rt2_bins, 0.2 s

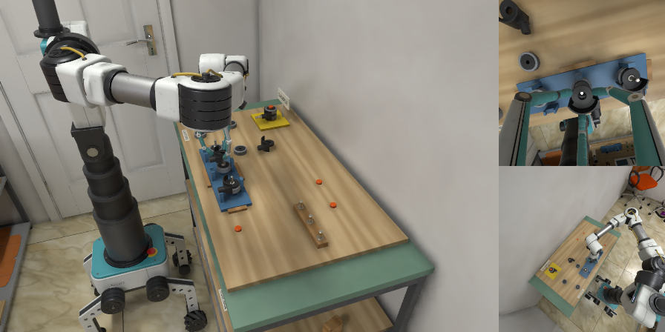R 396 -136 115, 0 0 -100, -69 -73 0, 41, tips 0 -27 198, 24 14 199, -22 13 199. Base. Camera 210 -1129 782, 22 78 -59, 96 -30 -3

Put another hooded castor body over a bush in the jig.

0 128 128 125 128 128 128 217 128 128 128 128 128 128 128 128 128 128 128 128
